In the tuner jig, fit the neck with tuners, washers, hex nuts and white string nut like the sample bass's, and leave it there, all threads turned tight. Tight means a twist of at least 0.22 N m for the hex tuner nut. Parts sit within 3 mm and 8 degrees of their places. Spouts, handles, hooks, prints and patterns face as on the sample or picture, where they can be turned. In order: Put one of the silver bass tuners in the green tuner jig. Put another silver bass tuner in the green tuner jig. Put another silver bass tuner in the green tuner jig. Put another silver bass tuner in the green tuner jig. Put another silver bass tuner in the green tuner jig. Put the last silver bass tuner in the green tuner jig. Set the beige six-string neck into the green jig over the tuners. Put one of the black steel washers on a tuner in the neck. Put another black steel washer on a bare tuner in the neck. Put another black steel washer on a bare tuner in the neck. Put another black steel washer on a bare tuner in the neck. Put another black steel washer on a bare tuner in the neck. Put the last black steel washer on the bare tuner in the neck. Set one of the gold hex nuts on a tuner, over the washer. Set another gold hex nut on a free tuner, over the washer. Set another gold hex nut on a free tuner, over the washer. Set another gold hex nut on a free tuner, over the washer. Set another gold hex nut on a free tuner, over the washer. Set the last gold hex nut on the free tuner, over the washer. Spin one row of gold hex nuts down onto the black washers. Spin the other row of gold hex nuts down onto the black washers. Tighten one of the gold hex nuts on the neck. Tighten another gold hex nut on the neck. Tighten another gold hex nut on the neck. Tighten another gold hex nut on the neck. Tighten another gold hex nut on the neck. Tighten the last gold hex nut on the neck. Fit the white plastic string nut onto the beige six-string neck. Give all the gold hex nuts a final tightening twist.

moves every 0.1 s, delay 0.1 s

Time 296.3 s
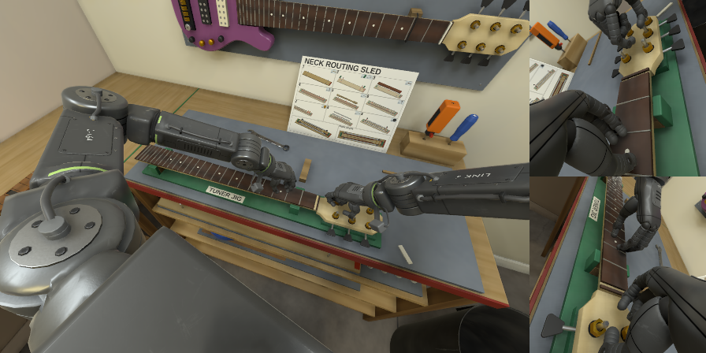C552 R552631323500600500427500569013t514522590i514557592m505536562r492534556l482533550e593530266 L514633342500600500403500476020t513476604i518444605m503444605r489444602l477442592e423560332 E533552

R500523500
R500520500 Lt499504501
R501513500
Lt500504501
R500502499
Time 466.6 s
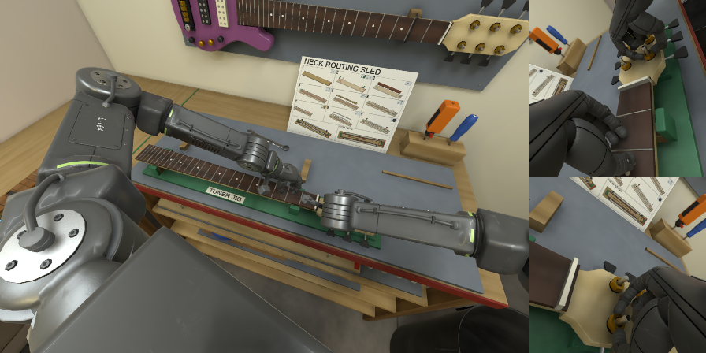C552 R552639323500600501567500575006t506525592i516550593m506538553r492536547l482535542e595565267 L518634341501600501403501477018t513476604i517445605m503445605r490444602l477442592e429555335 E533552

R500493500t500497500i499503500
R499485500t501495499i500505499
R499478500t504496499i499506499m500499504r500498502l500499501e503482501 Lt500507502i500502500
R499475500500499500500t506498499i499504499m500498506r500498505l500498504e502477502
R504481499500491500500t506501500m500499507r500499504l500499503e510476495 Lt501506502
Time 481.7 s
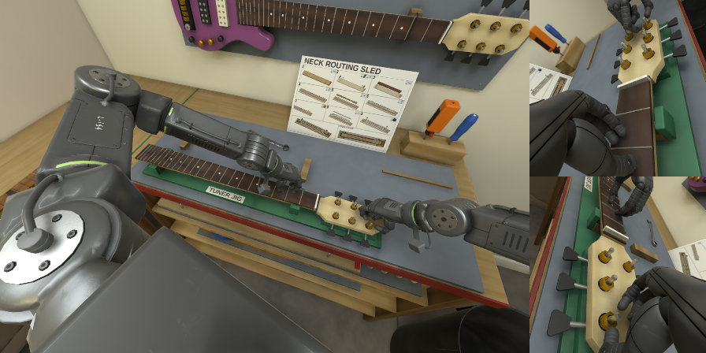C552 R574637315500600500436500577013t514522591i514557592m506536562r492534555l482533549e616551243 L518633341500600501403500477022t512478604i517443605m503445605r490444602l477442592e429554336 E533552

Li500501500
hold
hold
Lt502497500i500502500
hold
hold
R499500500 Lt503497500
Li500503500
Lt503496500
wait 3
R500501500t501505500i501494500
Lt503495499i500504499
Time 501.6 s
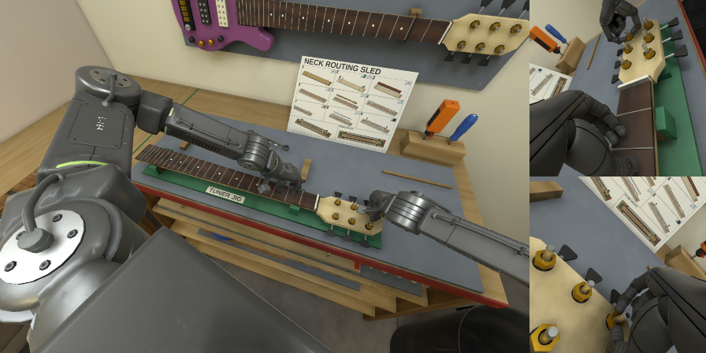C552 R578639326500600500532500595006t510526591i516551593m505538553r492536547l482535543e612570245 L518633341500600501403500477024t512480605i517443606m503444605r490444602l477442592e430554336 E533552

Rt507515492i502485491 Lt502501501
R500499500t501500500i500499500 Lt502500500
Rt500499500i500501500
Rt499498500i499502500 Lt502499500i500503499
R499496500t500498500i500503500 Lt502498500
R499490500t500497500i500503500 Lt502497500
R499481499500496500500t502495499i499505499m500499504r500500501l500500501 L498506500
R499473497500488500500t503498499m500499506r500499505l500499505 L498500500t503497500
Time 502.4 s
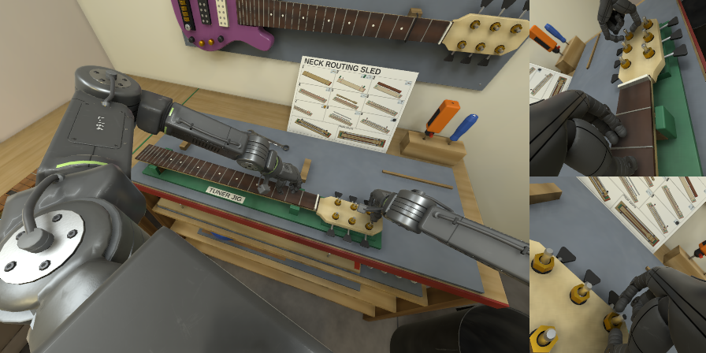C552 R578637326500600500532500595011t510522591i516555593m505538553r492536547l482535543e612569245 L518634341500600500403500477022t512479604i518445605m503444605r490444602l477442592e430554336 E533552

R498470494500479500500m500499506 L498489500
R496474490500471500500t502501500m500500505r500499502l500499502e513474484 L499474499t502497500
R495479487500466500500t502501500m500500504r500500502l500500501e512473484 L499465498t500498500i500499500
R495482485500464501500l500500501 L499467497t498500500
R496486487500467501500r500500503 L499478497
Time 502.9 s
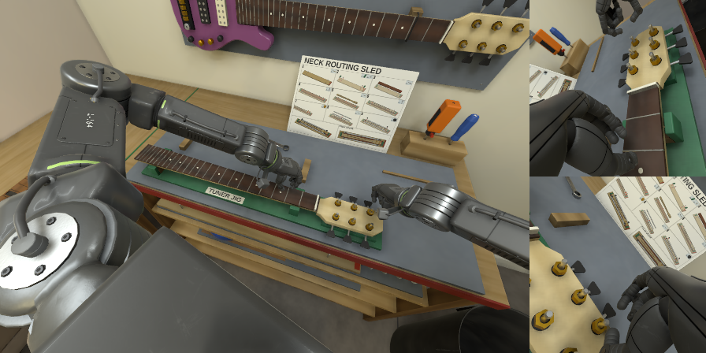C552 R577627322501600499499501600013t514521590i515558592m505536562r492534552l482533548e616560239 L517626340500600500403500476019t514476604i518446605m503444605r490444602l477442592e427551334 E533552

R497489491500475501500l500500501 L500488498
R498493495501484501500r500499502l501499502
hold
R499499498500496500500
hold
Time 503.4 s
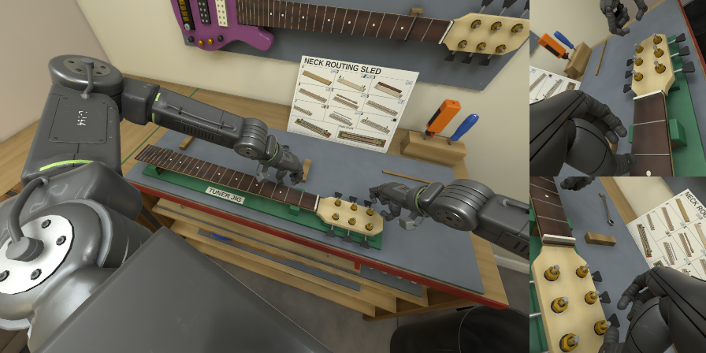C552 R576623320500600500470500596013t514522590i515558592m505536562r492533555l482532550e618554236 L517622340500600500403500477019t513477604i518445605m503444605r490444602l477442592e426549333 E533552

hold
L500500499
R498501499500501500500 L500501499
R488505498500504500500 L500508499
R476511496500508500500 L500515499
R466515495500511500500 L499521499
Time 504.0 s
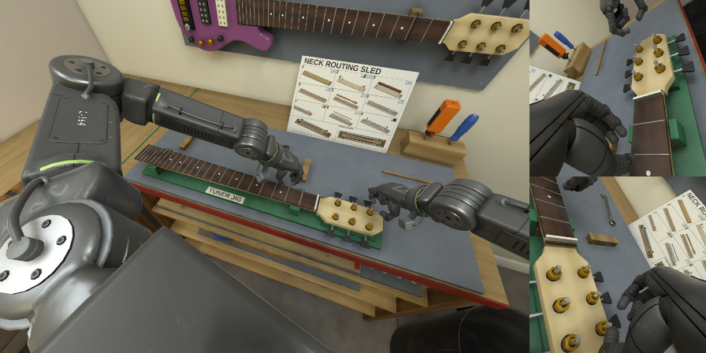C552 R575624320500600500470500596013t514522590i515558592m505536562r492533556l482532550e618555237 L517623341500600501403500477019t513477604i518445605m503444605r490444602l477442592e426549333 E533552

R463515495501512500500 L499522499
R472511497 L499517498
R485505498501505500500 L500509498500501500500
hold
hold
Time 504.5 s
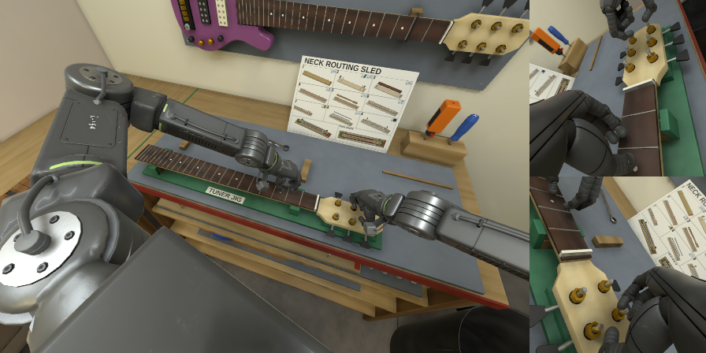C552 R563629319500600500483500599013t514522590i515558592m505536562r492533556l482532550e615562241 L517630340500600500403500477019t513477604i518445605m503444605r490444602l477442592e428553334 E533552

hold
hold
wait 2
R500500497
hold
hold
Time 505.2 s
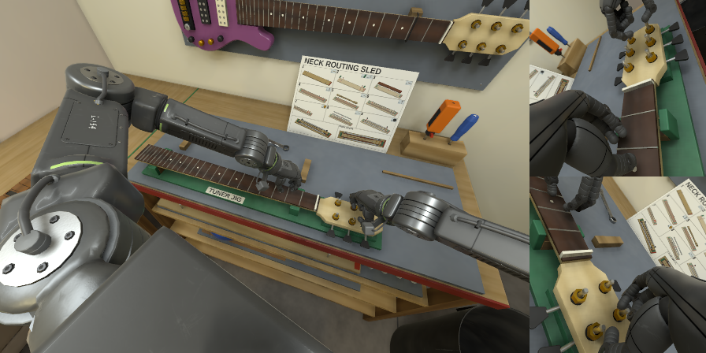C552 R563629318500600500484500599013t514522590i515558592m505536562r492533556l482532550e615562241 L517630340500600500403500477019t513477604i518445605m503444605r490444602l477442592e428553334 E533552

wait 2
L500501499
L500503499
L500507499500499500500
L500509498
L500509498
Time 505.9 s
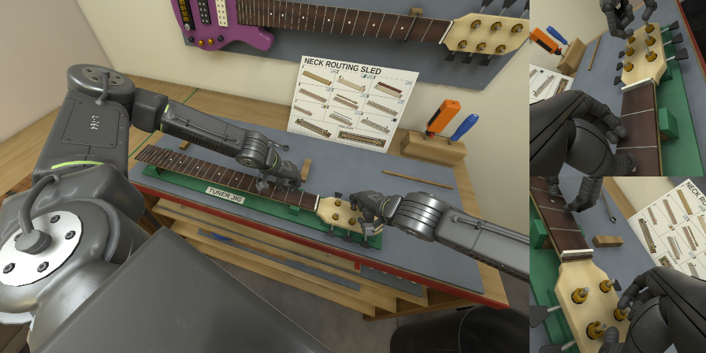C552 R563629318500600500484500599013t514522590i515558592m505536562r492533556l482532550e615562241 L517631341500600500403500477019t513477604i518445605m503444605r490444602l477442592e428553334 E533552

L500507499500500499500
hold
hold
hold
L500502499
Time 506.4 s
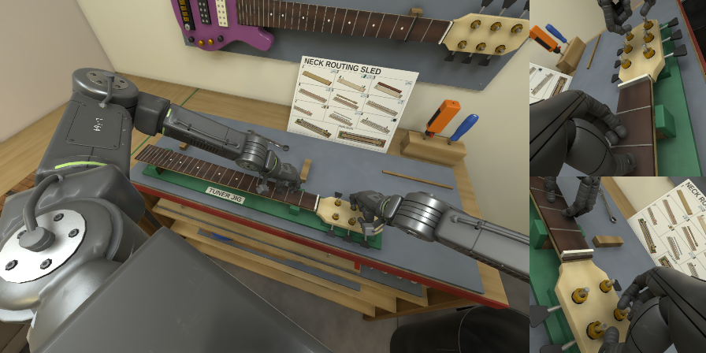C552 R563629318500600500484500599013t514522590i515558592m505536562r492533556l482532550e615563242 L517634341501600500403501477019t513477604i518445605m503444605r490444602l477442592e428555335 E533552

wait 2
L500503499
L500505499500500500500
L500506499
L500507499
hold
Lt501500501
L499507500i500499501
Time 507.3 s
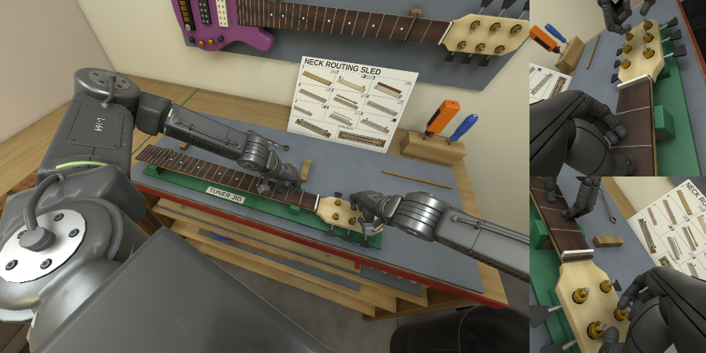C552 R563629319500600500484500599013t514522590i515558592m505536562r492533556l482532550e616563242 L518634341500600500403500477020t512477604i518445605m503444605r490444602l477442592e429555336 E533552

hold
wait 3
R501508500 L499508500t502500500
R501516500
R501522500e497509503 Li500498500
R500522500e497508503
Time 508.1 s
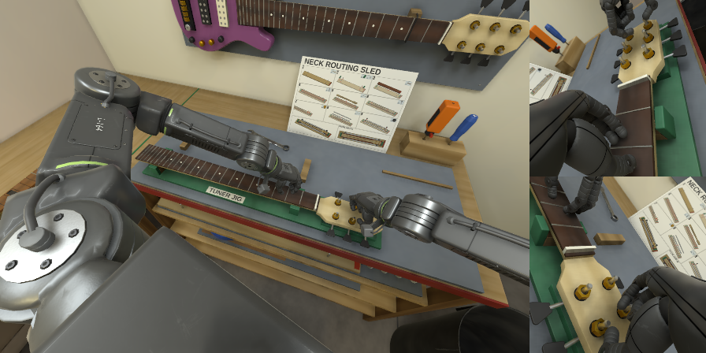C552 R564632319500600500484500599013t514522590i515558592m505536562r492533556l482532550e615564242 L518634341500600500403500477020t512478604i518446605m503444605r490444602l477442592e429555336 E533552

R500519500e497507503
R500515500e497510501 Lt503499501
hold
Li500498501
hold
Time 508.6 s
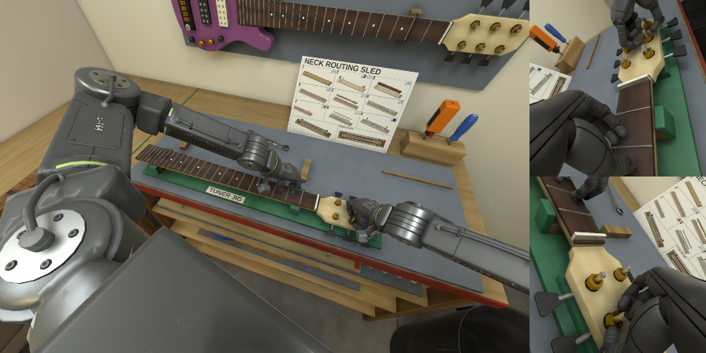C552 R563638319500600500484500599013t514522590i515558592m505536562r492533556l482532550e614567243 L518634341500600500403500477020t512477605i518444605m503444605r490444602l477442592e429555336 E533552

hold
L499507499
hold
hold
Lt503499500i501498500
R501500500
hold
Li500498500
R500500500
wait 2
Rt500504500i500495499 Li500500501
R500501500
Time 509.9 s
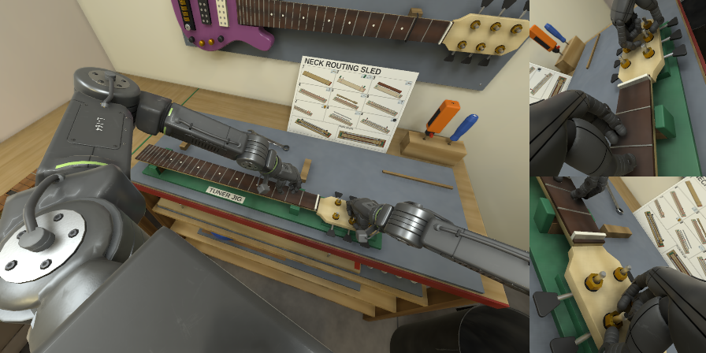C552 R564639319500600500484500599013t514522590i515558592m505536562r492533556l482532550e614568243 L518633341500600500403500477021t512477604i518443605m503444605r490444602l477442592e429555335 E533552

Rt500504500i500495500
Rt500498500i500495500 Li499500500
Ri500495500
Ri501495500
R500500500500505500500t501504499i501496498 L499508499t504499500
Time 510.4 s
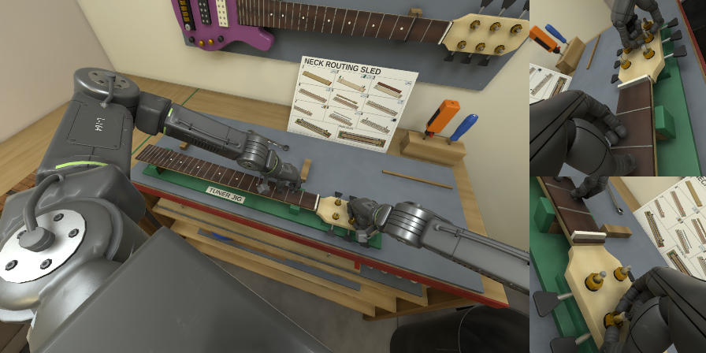C552 R563639319500600500484500599009t514522590i515550592m505536562r492533556l482532550e614568243 L518633341500600500403500477021t512477605i517444605m503444605r490444602l477442592e429555335 E533552

R500500499500510500500t502515494i503488492m500500498r500500498l500501498
R500500499500517500500t503523488i505481485m500500497l500500498
R501500499500521500500t503525485i505478482r500500497l501500498
R501500499500524500500t504525484i506476481m500500497l501500498 Lt504498500
R501500499500525500500t505526483i506476480r500500498e492512507
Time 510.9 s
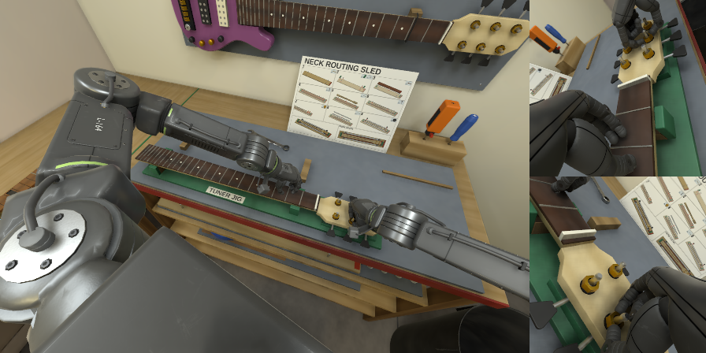C552 R564639319500600500502500600006t513525591i515550592m505536559r492533553l483533548e613571243 L518634341500600500403500477021t512477604i517444605m503444605r490444602l477442592e429555335 E533552

R501500499500526500500m500500497r500500498l500500498 Li501500500
R501501499500526500500r500500498l500500498
R501501500500526500500 Lt505498501
R501501499500525500500i506475479m500500498r500500498l500500498e489505514
R501501499500521500500e491498515 Li500501500
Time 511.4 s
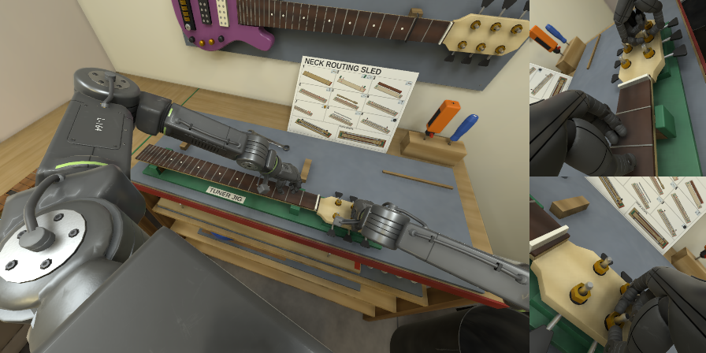C552 R564639319500600500537500593005t511526591i516550593m505536556r492533550l483533545e610576246 L518633341500600500403500477020t513477604i518443605m503444605r490444602l477442592e429555335 E533552

R501501500500516500500
R500501500500511500500m500501498r499501499l500501499e494494512
R501501500499510500500 Lt504499500
R501501500499509500500e496492510
R501501500499509500500
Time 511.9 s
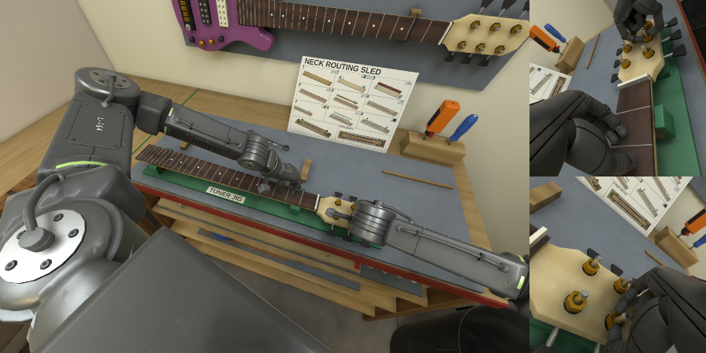C552 R564639319500600500555500584006t511526591i515550593m505537553r491534548l482534543e607575251 L518634341500600500403500477019t512476605i518444605m503444605r490444602l477442592e430555336 E533552

R501501499500508500500t508525482r500501499l500501500e496491510 L500507499t504500500
R501501499500508500500 Li499500500
R501501499500507500500e496490510
R501501499500507500500e495489511
R501501499500507500500e495485512 L499507499
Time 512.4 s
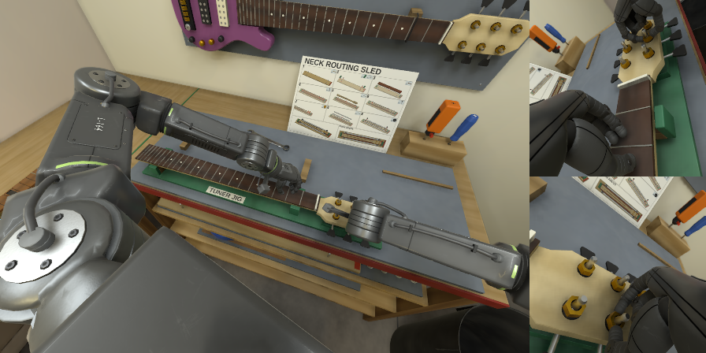C552 R564638319500600500563500578006t510526591i516550593m505537553r492535548l482535543e605572254 L518633341500600500403500477020t512477604i517445605m503444605r490444602l477442592e429554335 E533552

R501501499499507500500e494486512
R501501500499507500500e494485512
R501501500499507500500e494487511
R501501500500507500500e493488511
R501501499500507500500e493489510 L500508499t505500501
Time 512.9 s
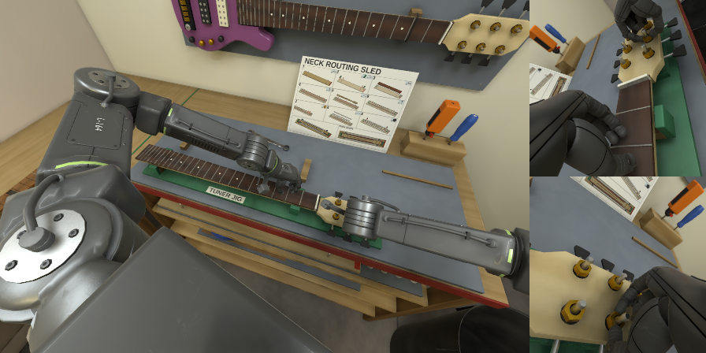C552 R564639319500600500570500572006t511526591i516550593m505537553r492535548l482535543e603566259 L518633341500600500403500477020t512477604i517445605m503444605r490444602l477442592e429555335 E533552

R501501499500507500500e493488510
R501501499500507500500t509525481i506476480r500501499 Li500499501
Re495492507
Li501499500
L499508499
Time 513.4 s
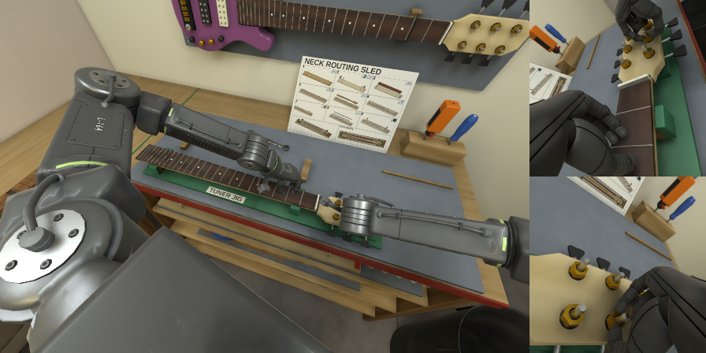C552 R564639318500600500575499566006t511526591i515550593m505537553r492536547l482535543e601562262 L518633341500600500403500477020t513477605i517445606m503444605r490444602l477442592e430554335 E533552

L499507499
Lt504500500
hold
Rt505514492i502486492
R501500500t499500500i500499500e498498502
R501500500t499499500i499501500e497496503
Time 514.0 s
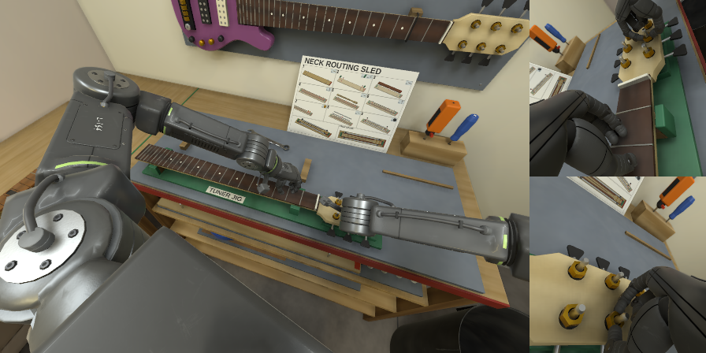C552 R564638318501600500575499566006t512526591i517550593m505537553r492536547l482535543e601561263 L518633341500600500403500477020t513477604i518444605m503444605r490444602l477442592e429554335 E533552

Rt499498500i499502500e498494503 Lt503500501i499499501
R501496500t500498500i499503500
R501491499t500497500i499503500e499490502
R502483500500497501500t502494499i499506499m500499504r500500502l500500501e506486496 L500504499
R504476500500490500500t502497499m500499506r500499503l501498503e512482490 L499498499
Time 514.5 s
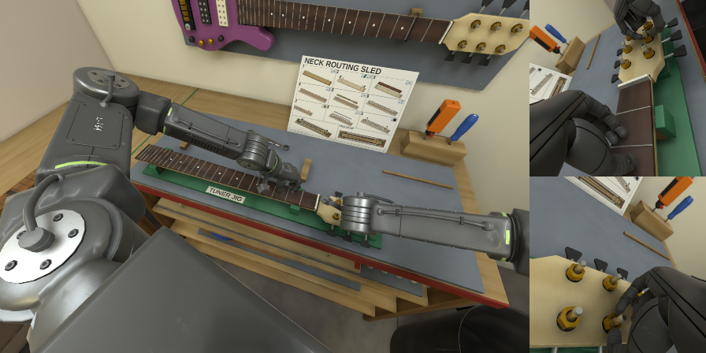C552 R564637318500600500576499565011t511522591i515554593m505537553r492536547l482535543e600558263 L518633341500600500403500477020t513477605i517445606m503444605r490444602l477442592e429555335 E533552

R507475500500481500500t503500499m500499506r500498506l500498504e518481483 L499488499t503501500
R510478500500473500500m500500505l500499502e521479479 L500473498i500499500
R512484500500468500500i499500500m500500504r500500503l500500501e522480475 L500465498t499500499e494488498
R513489499500466500500t501501500i500499500r500500502l500500501e521482474 L500467497t497500499i500501499e492486496
R513491499500465500500r500500502e519484474 L500477497t497500500
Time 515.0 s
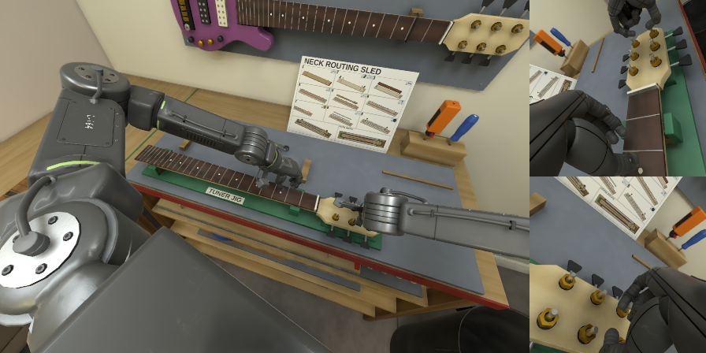C552 R567629318500600500552500585014t514521590i514558592m505536562r492534553l482533547e606551256 L517626340500600500403500477020t515477604i517444606m503444605r490444602l477442592e427552334 E533552

R514492501500465500500l500500501e516483476
R514492501500465501500r500500501l501500501e513482478
R514492501500465501500l501500501e510482481 L500499499
R513492500500466501500l500500501e508486484
R512492500500467500500l500500502e506489487
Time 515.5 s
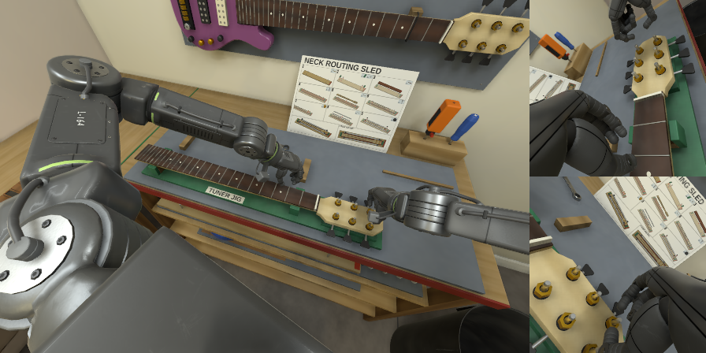C552 R572625319500600499505501600013t514521590i515557592m505536562r492534555l482533549e613543247 L517621340500600500403500477020t513477605i517445605m503444605r490444602l477442592e425549333 E533552

R511493500500471500500e504492491
R509494500501478500500e502492494
R506496500501485500500e500493498
Re499494500
hold
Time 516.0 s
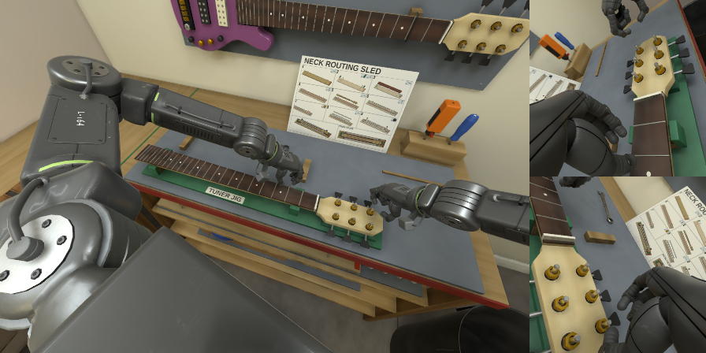C552 R576623320500600500471500596013t514521590i515557592m505536562r492534555l482533550e614539243 L517622340500600500403500477020t513477605i517445605m503444605r490444602l477442592e425549333 E533552

hold
R499500499
hold
R499499499t499497500i499503500 L499499499t500503500i500497500m500497500r500497500l500497500
R500496497t499492500i499508499 L498496498t500508500i500491500m500491500r500491500l500492500
R501491494t498488501i498513501e503500494 L496491497t500513500i500486500m500487500r500487500l500488500
R503482490t499485508i499516508e507498485 L493482495t500516500i500484500m500484500r500484500l501487500
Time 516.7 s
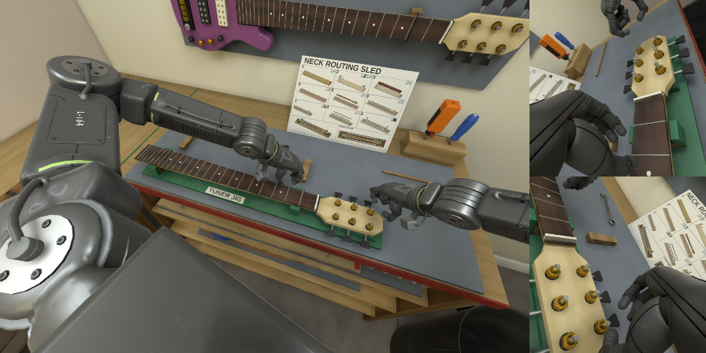C552 R576623320500600500470500595018t514518590i514560592m505536562r492534555l482533550e614538243 L517621340500600500403500477027t512480605i517441605m503441605r490440602l477439592e425549333 E533552

R505474487t499485512i499517514e510498478 L489474493t500518500i500483500m500483500r500484500l501486498
R506469485t501483511i500516510e511496474 L487469492t500518499i500486500m500483500r500483500l500487496
R506468485t501486505i501511503 L486468492t500515498i500487499m500485500r500485499l499488494
R505473487t500491500 L489473493i500491499r500491499
R504480491 L492480495
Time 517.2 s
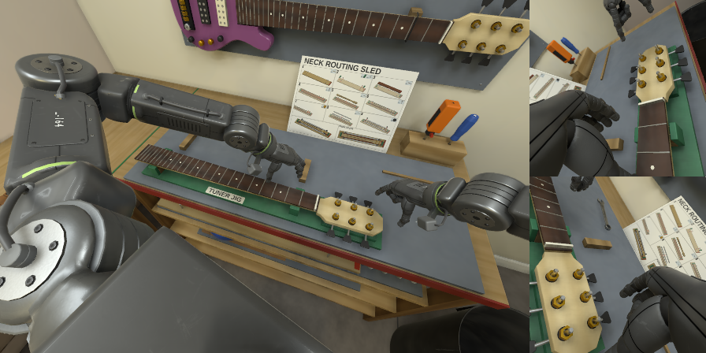C552 R578613316500600500470500595056t513493604i513587604m505536562r492534555l482533550e618537234 L513612338501600500403501477078t512506604i517416605m503414606r490414603l477417588e418546329 E533552

R502489494 Ll500496498
hold
L499498499
hold
hold
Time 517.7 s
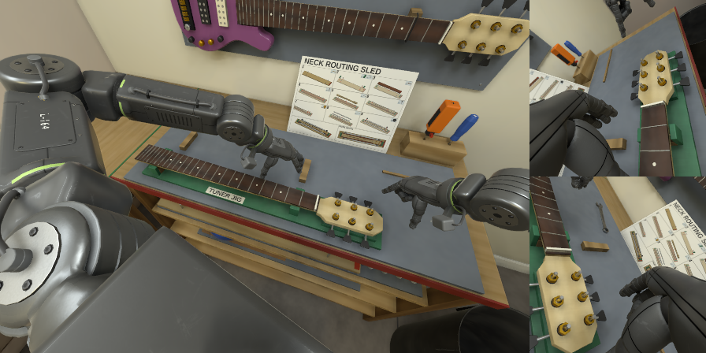C552 R579609313500600500470500595060t513490603i513587605m505536562r492534555l482533550e619535231 L511607337500600500403500477081t512510603i517411604m503410605r490410602l477412586e415546327 E533552

L500499498
hold
hold
hold
R499499498
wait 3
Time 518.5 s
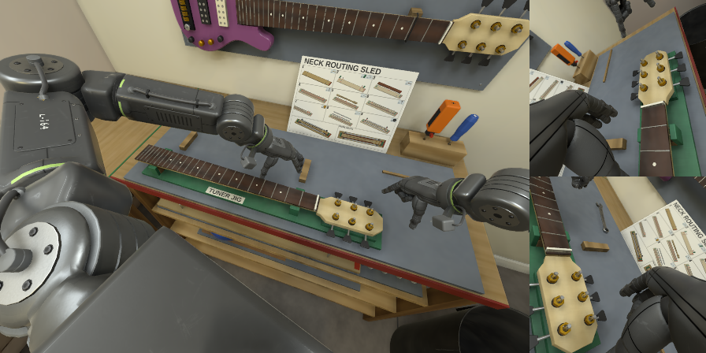C552 R579608313500600500470500595060t513490603i513587604m505536562r492534555l482533550e619534231 L511607337500600500403500477081t512510603i517411604m503410605r490410602l477412586e415546327 E533552

hold
hold
hold
hold
hold
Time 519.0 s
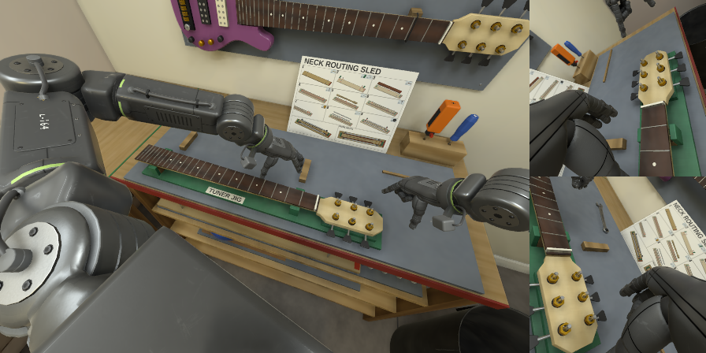C552 R579608313500600500470500595060t513490603i513587604m505536562r492534555l482533550e619534231 L511607337500600500403500477081t512510603i517411604m503410605r490410602l477412586e415546327 E533552

hold
hold
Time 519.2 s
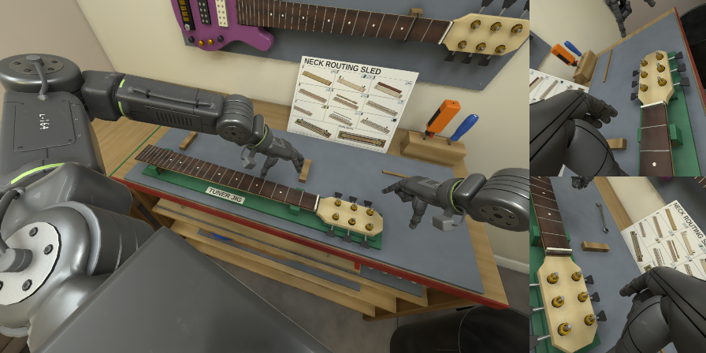C552 R579608313500600500470500595060t513490603i513587604m505536562r492534555l482533550e619534231 L511607337500600500403500477081t512510603i517411604m503410605r490410602l477412586e415546327 E533552

hold
hold
hold
hold
hold
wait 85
done
